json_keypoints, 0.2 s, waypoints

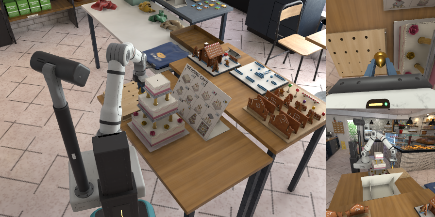R 530 -248 167, 1 -1 -100, -95 -32 0, 29. Base. Camera -964 11 1330, 73 -19 -66, -25 -97 1
{"arm": {"points": [529.2, -246.4, 286.9, 553.0, -239.7, 167.0, 507.1, -255.4, 166.8]}, "base": [0.0, 0.0, 0.000]}

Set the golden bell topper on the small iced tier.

{"arm": {"points": [523.8, -249.2, 339.7, 534.3, -246.8, 219.7, 514.5, -253.5, 219.7]}, "base": [-0.1, 0.0, 0.000]}
